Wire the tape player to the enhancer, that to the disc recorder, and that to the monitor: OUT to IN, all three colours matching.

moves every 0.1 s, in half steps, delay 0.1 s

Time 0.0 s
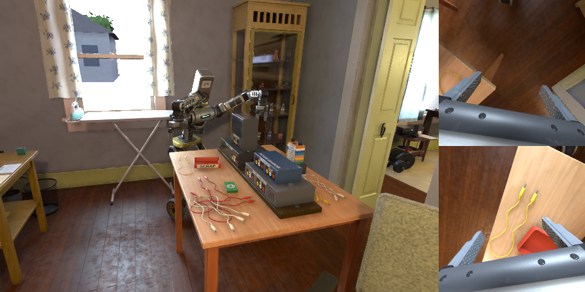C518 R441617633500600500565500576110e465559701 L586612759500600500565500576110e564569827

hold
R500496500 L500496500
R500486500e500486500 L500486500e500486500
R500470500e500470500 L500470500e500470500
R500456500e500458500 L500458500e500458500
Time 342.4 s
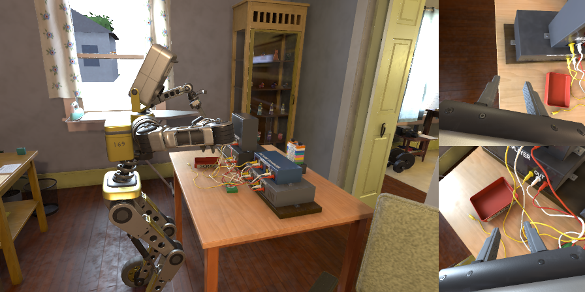C518 R484615589515581557597499477045e504562493 L478588685550587501502500400045e383566680

R423522576508462501500e506522582
R427532574508464501500e504532578
R435544571510466501500e501544570
R442556566512470501500e496554565
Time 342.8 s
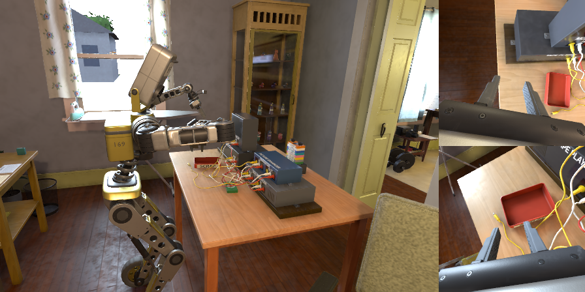C518 R469620603500578563600500501045e505566506 L478589685550587501502500400045e383566680

R452566559510474501500e492558557
R461568550510480501500e490560545
R473554535508486501500
R484538522504490502500
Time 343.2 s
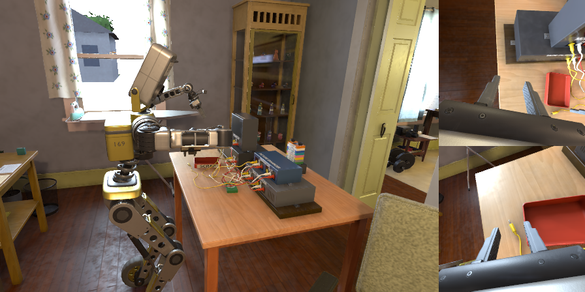C518 R458632616486573567598500520045e504577519 L478588685550587501502500400045e383566680

R495518511
hold
hold
hold
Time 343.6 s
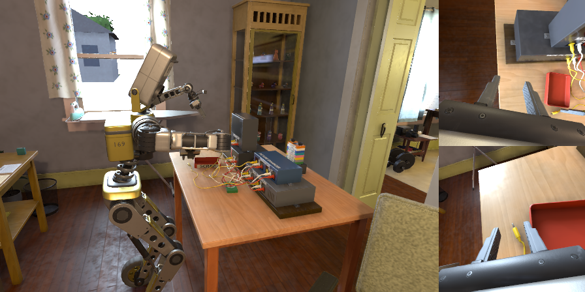C518 R456638619483571568597500525045e503581522 L478589685550587501502500400045e383566680

R500500500
hold
R500506502502504500480
R500518504502512500500
R503528506500518500500
R503534506498520500500
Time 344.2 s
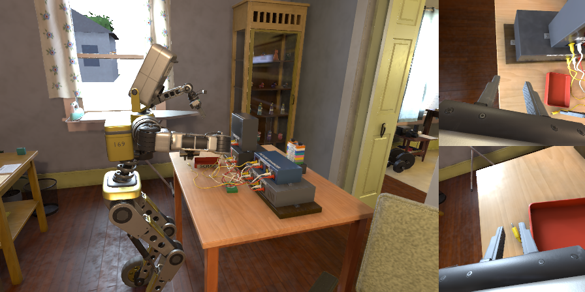C518 R456639619485571569598500521025e502585522 L478589685550587501502500400045e383566680

R501534506500514500500
R500528502500506500500
R500520500
hold
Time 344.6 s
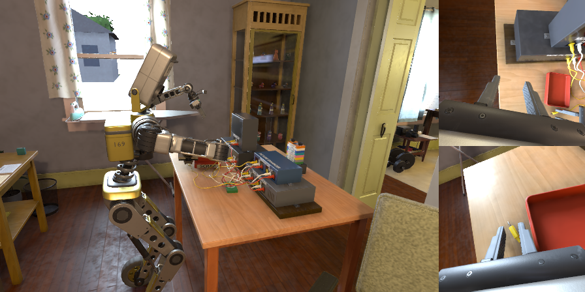C518 R456646620492571570599500511025e500593523 L478589685550587501502500400045e383566680

R500502500
hold
R502500500500500500475
hold
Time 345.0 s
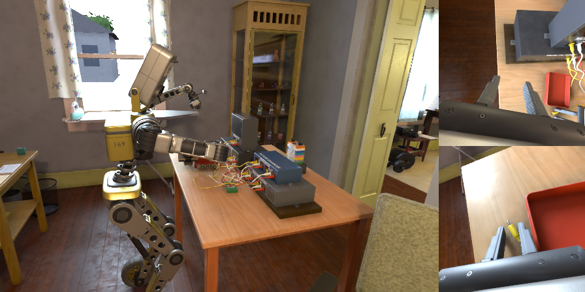C518 R456647620492571570599500511025e500594523 L478589685550587501502500400045e383566680

R500500500
hold
hold
hold
R500482500500500500506e504482502
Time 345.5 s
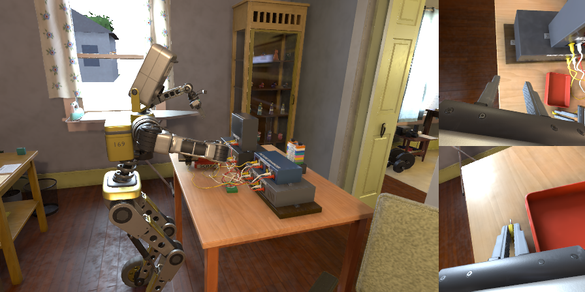C518 R456647620492571570599500511010e500594523 L478589685550587501502500400045e383566680

R500460498500502500500e508466503
R503434490498504500500
R504418478496506500500
R514414458492510499500
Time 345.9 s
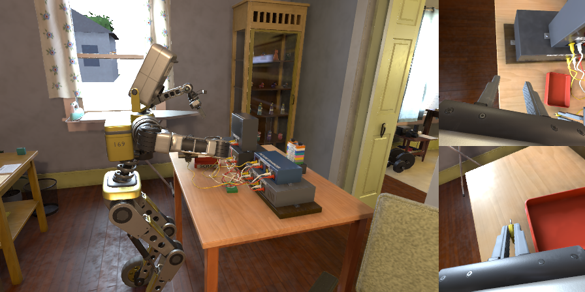C518 R457639619493572570600500509010e501588523 L478589685550587501502500400045e383566680

R524420441488516499500e516430462
R541434428486522501500e515434446
R554450420486526501500e509444433
R564462415484528502500e508454419
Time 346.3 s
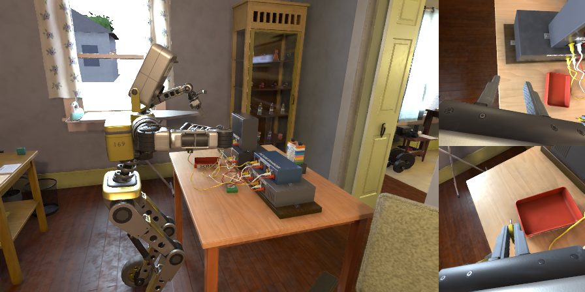C518 R463621605502577563600500496010e505572511 L478589685550587501502500400045e383566680

R570468413484528502500e501462413
R572472412486530501500e495468412
R572476412486532503500e489474413
R574480412488532503500e483480409
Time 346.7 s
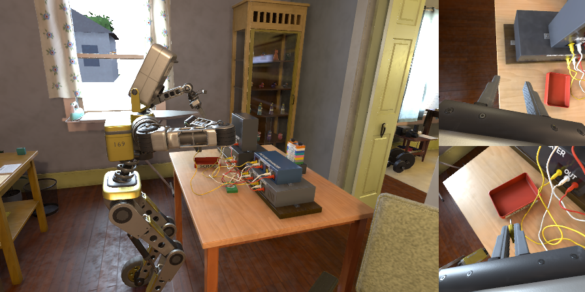C518 R476615589513583555597500478010e505566497 L478588684550587501502500400045e383566680

R576482414492534503500e477486408
R576486414494536503500e473496408
R576488416496536502500e467498415
R578490416498538500500
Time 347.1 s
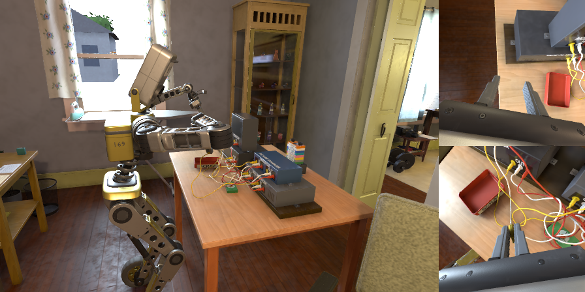C518 R492611571523586545589500454010e501563477 L478589685550587501502500400045e383566680

R580494416500540498500
R580496416502540498500
R580496418504540496500
R580498418505540493500
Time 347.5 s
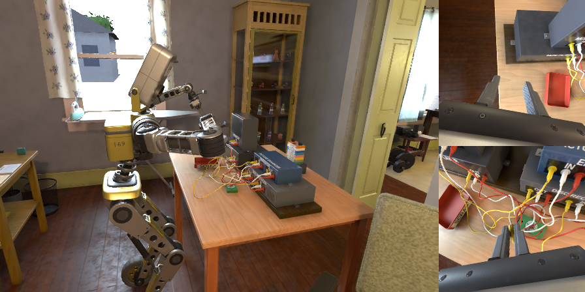C518 R509609553535586537573500431010e492565460 L478589685550587501502500400045e383566680

R582500419507540489500
R585502421510540483500e457512454
R585508425512540477500
R584518437512536475500
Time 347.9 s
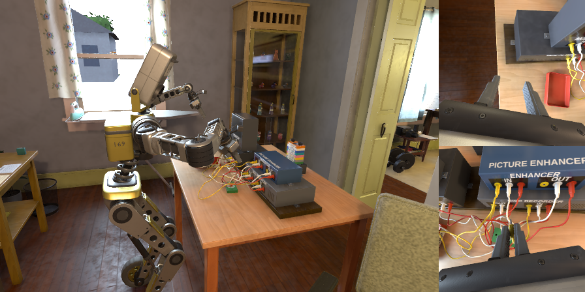C518 R526609536551581529549501413010e483568449 L478588685550587501502500400045e383566680

R580528456508528479500
R566532481505516487500
R553532503
R539524512
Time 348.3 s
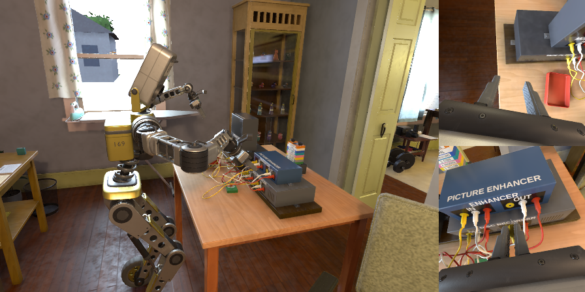C518 R543614526567571522530501405010e481572446 L478589684550587501502500400045e383566680

R529514511
R517504506
hold
R500500500
